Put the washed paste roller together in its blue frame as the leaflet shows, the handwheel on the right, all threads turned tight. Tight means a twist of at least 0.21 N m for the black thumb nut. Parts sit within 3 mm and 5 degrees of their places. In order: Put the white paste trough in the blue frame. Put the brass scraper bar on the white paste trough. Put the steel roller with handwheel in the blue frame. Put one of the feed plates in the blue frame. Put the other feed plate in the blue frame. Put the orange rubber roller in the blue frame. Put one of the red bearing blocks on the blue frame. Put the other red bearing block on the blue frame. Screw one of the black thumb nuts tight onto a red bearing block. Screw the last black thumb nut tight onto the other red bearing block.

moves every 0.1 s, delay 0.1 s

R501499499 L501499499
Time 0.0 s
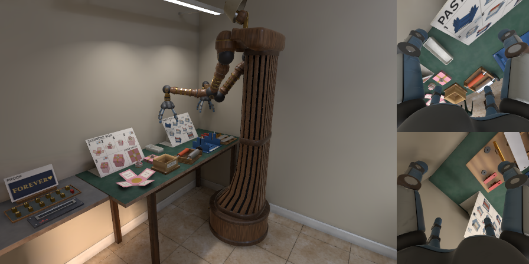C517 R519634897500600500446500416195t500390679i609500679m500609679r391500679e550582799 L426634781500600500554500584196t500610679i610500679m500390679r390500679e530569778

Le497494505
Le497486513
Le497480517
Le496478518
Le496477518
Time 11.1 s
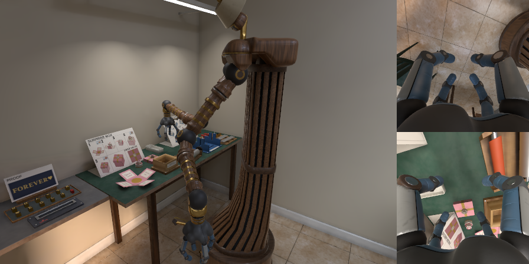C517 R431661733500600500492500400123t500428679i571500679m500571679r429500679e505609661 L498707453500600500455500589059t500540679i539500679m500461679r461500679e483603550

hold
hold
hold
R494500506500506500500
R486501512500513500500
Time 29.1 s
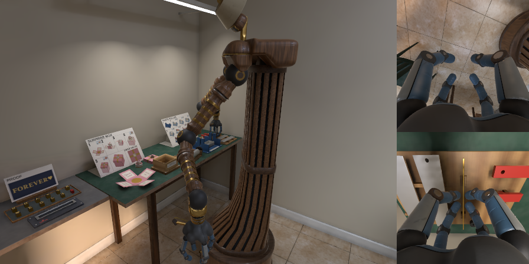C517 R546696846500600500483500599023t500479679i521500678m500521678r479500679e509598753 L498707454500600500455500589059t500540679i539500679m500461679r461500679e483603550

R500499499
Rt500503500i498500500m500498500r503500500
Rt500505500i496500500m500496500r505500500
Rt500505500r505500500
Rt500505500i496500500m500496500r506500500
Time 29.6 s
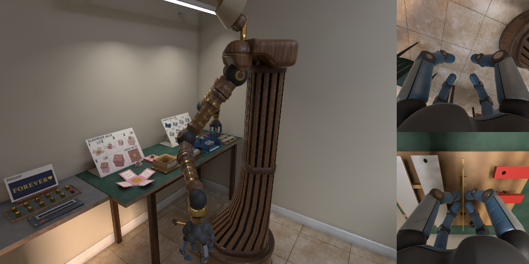C517 R545696846500600500483500599019t500481679i520500679m500520679r481500679e509598753 L498707453500600500455500589059t500540679i539500679m500461679r461500679e483603550

Rt500505500i496500500m500496500r506500500
Rt500505500i496500500m500496500r506500499
Rt500505500i495500500m500495500r506500499
Rt500501499i499500499m500499499r502500499
Rt500505496i492500495m499493495r509500495
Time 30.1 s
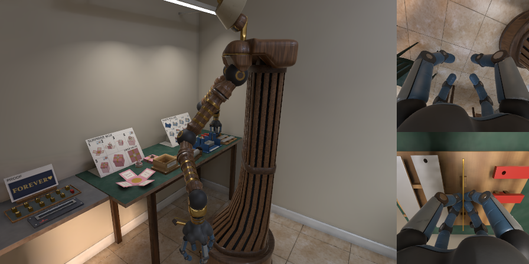C517 R545696846500600500483500599008t500487680i515500679m501515679r487500680e509598753 L498707453500600500455500589059t500540679i539500679m500461679r461500679e483603550

R501500500t500510493i486499491m499486491r515500490
Rt500513492i483499489m499483490r519500488
Rt500512493i485499491
Rm499486492r517500490
Ri486498492m498486492
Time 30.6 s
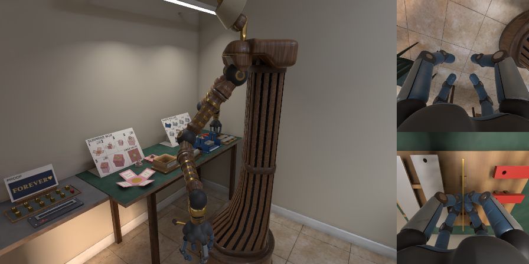C517 R546697846500600500483500599004t500489678i513501677m501513677r489500678e509598753 L498707454500600500455500589059t500540679i539500679m500461679r461500679e483603550

hold
R501497499
R501490499
R501481500
R501469500
R501459499e485490500
R501452499e483486502
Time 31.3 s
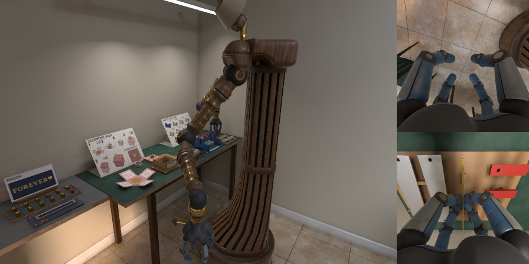C517 R546689846500600500483500599004t500489678i513501677m501513677r489500678e506597752 L498707454500600500455500589059t500540679i539500679m500461679r461500679e483603550

R500449498i486496492m497486492r517500489e484486502
R497451492e482489496
R492457483e480492488
R485471470e478499474
R478485460e477505462
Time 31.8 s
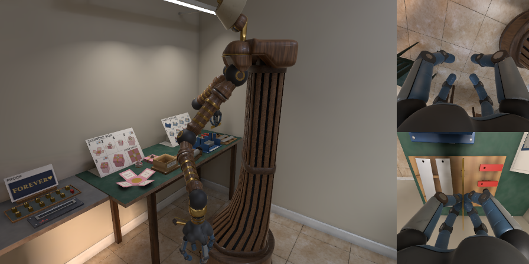C517 R544663842500600501483499599004t500489678i513501677m501512677r489500678e496591750 L499707454500600500455500589059t500540679i539500679m500461679r461500679e483603550

R476494455e478508456
R476498453499501500500e481507453
R476500453e483505452
R476500454e484503452
R476500454498501500500e485501452
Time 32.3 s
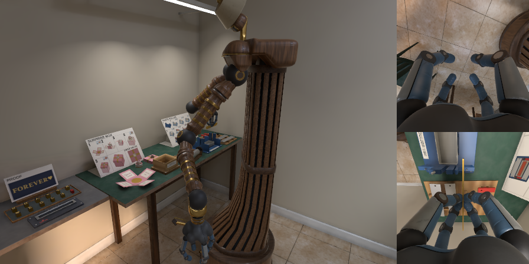C517 R530659818500600501484499599004t500489678i513500677m501512677r489500678e485594725 L498707453500600500455500589059t500540679i539500679m500461679r461500679e483603550

R475500454e486498451
R475500454i486495492m496487492e487496450
R476500455e489494450
R479503459e492493454
R482508466499501500500e494493461
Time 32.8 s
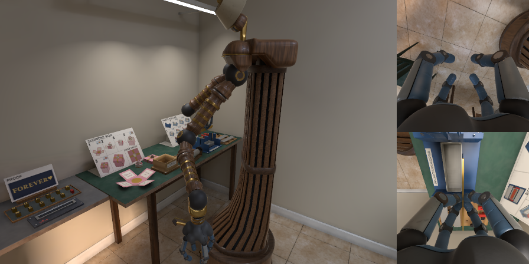C517 R516659793500600501485499599004t500489678i513500677m501512677r489499678e479593697 L498707453500600500455500589059t500540679i539500679m500461679r461500679e483603550

R489513479
R496514491
R500509499
hold
R501500501499500500500
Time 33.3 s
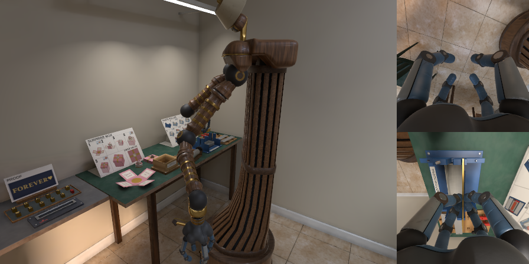C517 R511665783500600501486499599004t500489678i513500677m501512677r489499678e478592685 L498707453500600500455500589059t500540679i539500679m500461679r461500679e483603550

hold
Ri487494492r518501489
hold
hold
hold
R502500502
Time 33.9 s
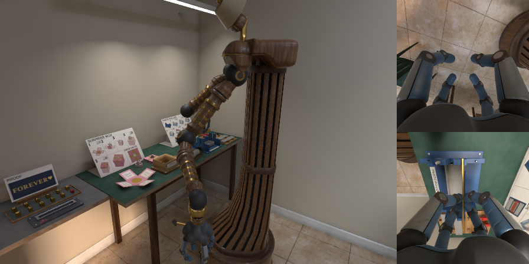C517 R511665783500600500486500599004t500489678i513500677m501512677r489499678e478592685 L498707453500600500455500589059t500540679i539500679m500461679r461500679e483603550

Rt500512493m495488493
hold
R501500501
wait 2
R502504500
R503509500
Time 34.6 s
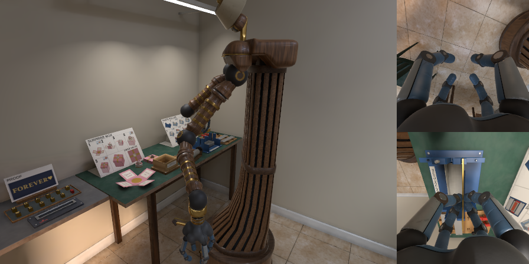C517 R511665783500600500486500599004t500489678i513500677m501512677r489499678e478593686 L498707453500600500455500589059t500540679i539500679m500461679r461500679e483603550

R502510500500501501500
R501509501i488493493
R501508501500500500500
R501507501
R501504501
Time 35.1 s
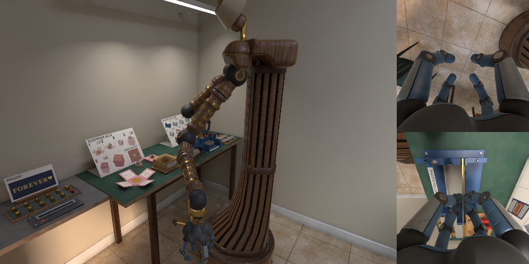C517 R511670783499600500486500599004t500488678i513500677m501512677r489499678e479594686 L498707453500600500455500589059t500540679i539500679m500461679r461500679e483603550

hold
hold
R501508501
R501516501
R501523501m495489494
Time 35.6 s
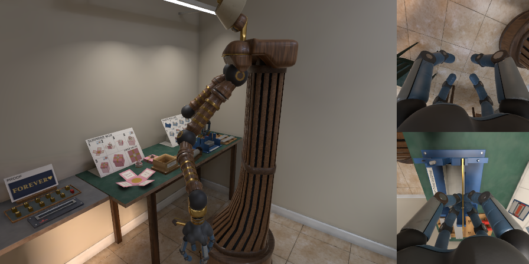C517 R511673783499600499486500599004t500488678i513500677m501512677r489499678e480595686 L498707453500600500455500589059t500540679i539500679m500461679r461500679e483603550

R501525501
R501524501e504503501
R501520500
R501515500
R501510501
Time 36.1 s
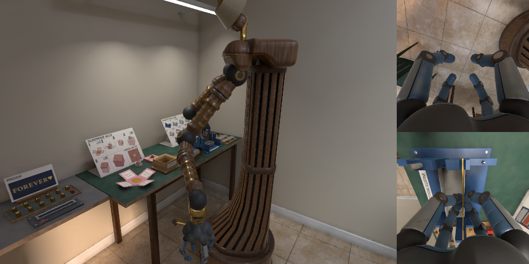C517 R511686783499600499486501599004t500488678i513500678m501512677r489499678e483597686 L498707453500600500455500589059t500540679i539500679m500461679r461500679e483603550

hold
R500502501
R501502501
R503502500
R502502500
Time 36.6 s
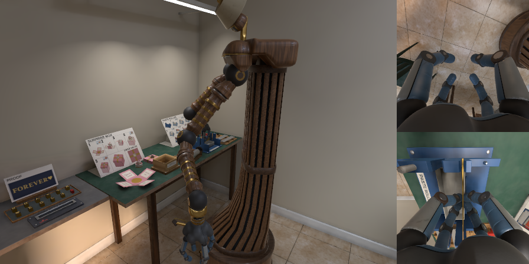C517 R511688783499600500486500599004t500488678i513500677m501512677r489499678e483598686 L498707453500600500455500589059t500540679i539500679m500461679r461500679e483603550

R501502501t500513492i488493493m494490494r519501488
hold
R501502501
hold
hold
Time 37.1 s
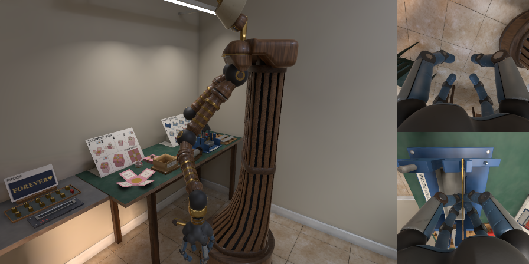C517 R511688783499600500486500599004t500488678i513500677m501512677r489499678e483598686 L498707453500600500455500589059t500540679i539500679m500461679r461500679e483603550

hold
Rt500510494i491496495m496493496r514501491
R501501501t500503498i497498498m498497498r505500497
Rt500499500i501500500m500501500r499500500
Rt500499500i501500500m500501500r499500500
Rt500498500i502499500m499502500r498500500
Rt500498500i502499500m499502500r498500500
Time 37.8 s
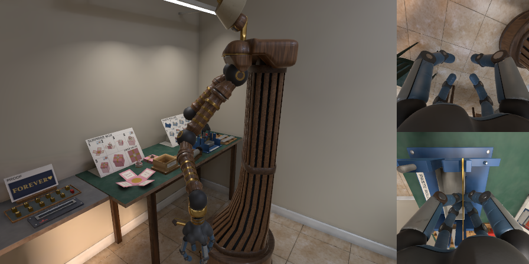C517 R511688783499600500486500599007t500487679i514500678m501514678r487499679e483598686 L498707453500600500455500589059t500540679i539500679m500461679r461500679e483603550

Rt500494500i506499500m499506500r493501500
Rt500491500i510500501m499510501r490501500
R502500500t500493500i508500501m499508501r492501500
Rt500497500i503500501m500503501
R501498501
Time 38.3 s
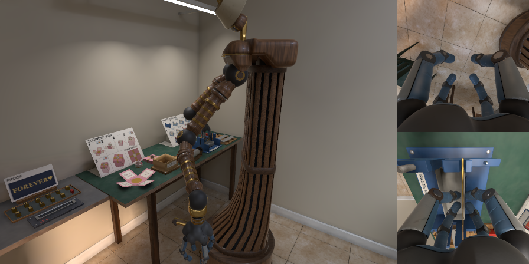C517 R511688783499600500486500599024t500478679i523500678m500522678r479500678e484598686 L498707453500600500455500589059t500540679i539500679m500461679r461500679e483603550

R501491501
R501482501
R500472500
R501463500
R500458499e488487500
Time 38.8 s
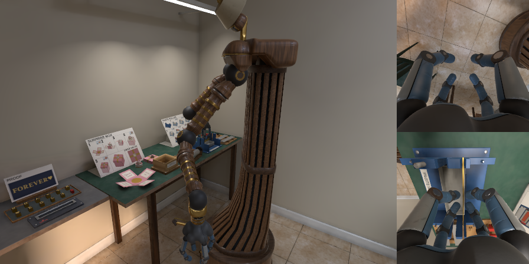C517 R511680783499600500486500599025t500478679i523500679m500522678r477500679e482596685 L498707453500600500455500589059t500540679i539500679m500461679r461500679e483603550

R499458495t500497500i503500500m500504500r497500500e487486497
R494468481499499500500t500491500i509500500m500509500r491500500e491487481
R491482467499497500500t500486500i514500500m500515500r486500500e495488464
R488493458500497500500t500483500i517500500m500518500r483500500e498487454
R487499455500497499500t500483500i519500500m500519500r482500500e502486450
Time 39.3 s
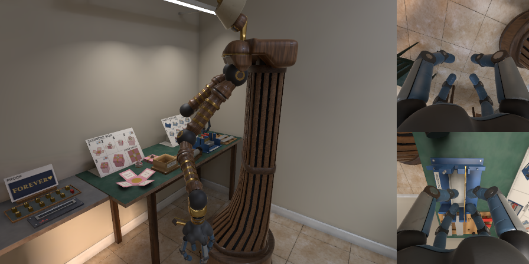C517 R509662775499600500484500599040t500469679i529500678m500529678r470500678e477590677 L498707453500600500455500589059t500540679i539500679m500461679r461500679e483603550

R485500454499497499500t500482500i519500500m500519500r481500500
R486501454499497500500t500487500i515500500m500514500r485500500
R487502455499497500500
R486501455499497500500
R486501455499496499500
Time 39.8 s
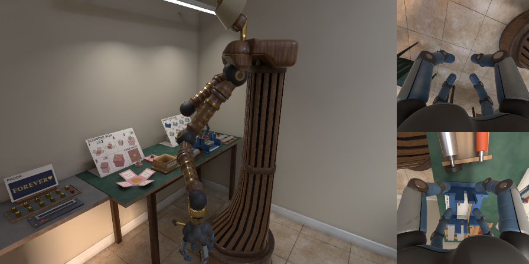C517 R501662749499600501479499598087t500446679i553500678m500553678r447500678e481581648 L498707453500600500455500589059t500540679i539500679m500461679r461500679e483603550

R486501455499496499500
R487501454499497500500
R487502455499497500500
R487509458500497500500
R489517463500496500500e519482471
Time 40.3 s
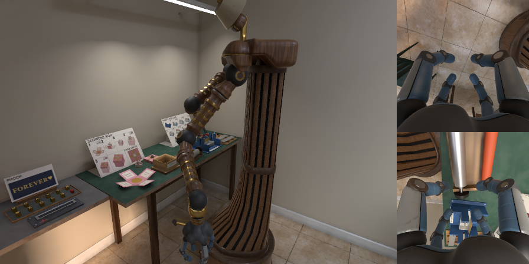C517 R493662723500600500472500596089t500446679i555500678m500554678r445500678e491568623 L498707453500600500455500589059t500540679i539500679m500461679r461500679e483603551

R492524473499496500500e514493483
R495528485499497500500
R498526494
R500519498500499500500
R502509500
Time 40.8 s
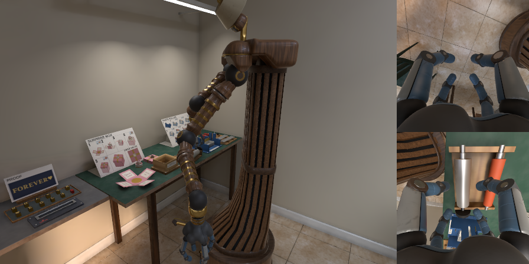C517 R488675710500600500467500594089t500446679i555500678m500554678r445500678e498566615 L498707453500600500455500589059t500540679i539500679m500461679r461500679e483603551

R502502501
hold
hold
hold
R501510501
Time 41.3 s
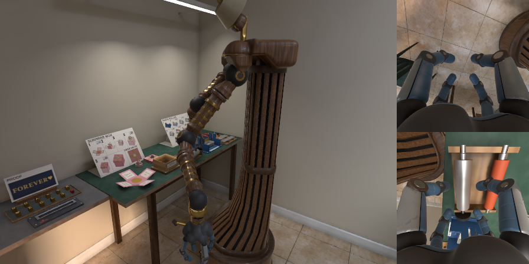C517 R488678710500600500466500594089t500446679i555500678m500554678r445500678e499567615 L498707453500600500455500589059t500540679i539500679m500461679r461500679e483603551

R501520501
R501527501
R501529501
R502524500
R501516501
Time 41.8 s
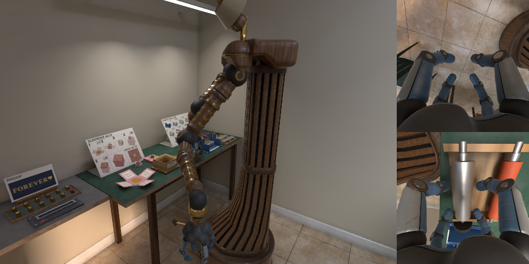C517 R488690710501600500466500594089t500446679i555500678m500554678r445500678e500573618 L498707453500600500455500589059t500540679i539500679m500461679r461500679e483603551

R501508500
hold
hold
R501500501t500503500i498500500m500499500r502500500
Rt500508500i492500500m500493500r508500500
Rt500512500i489500500m500489500r511500500
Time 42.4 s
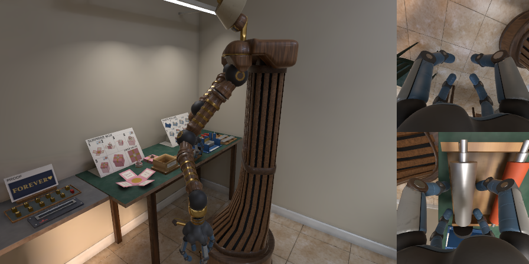C517 R489693710500600500466500594089t500446679i555500678m500554678r445500678e501575619 L498707453500600500455500589059t500540679i539500679m500461679r461500679e483603551

Rt500512500i489500500m500489500r511500500
Rt500512500i501500500m500489500r511500500
Rt500504498i494500498m499495498r504500498
Rt500512494i481499493m498483493r515501494
Rt500519490i468499487m498471487r525501488
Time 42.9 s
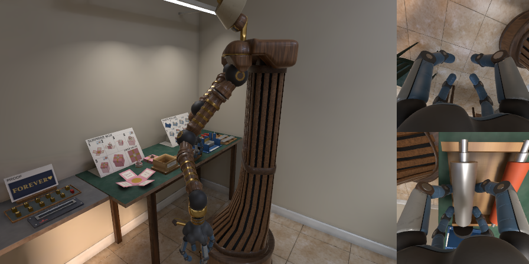C517 R489693710500600500466500594070t500457680i549501679m502546680r456499679e501575619 L498707453500600500455500589059t500540679i539500679m500461679r461500679e483603551

Rt500522490i467498486m498469486r528502487
Ri471495488m496471488r526504489
Ri473492488m494473488r523506490
Ri473491488m493474488r523507490
Ri473490488r523508490
hold
Ri473488488m492474488r523509490
R501497501
R500496501i473487488m491474488r523510490
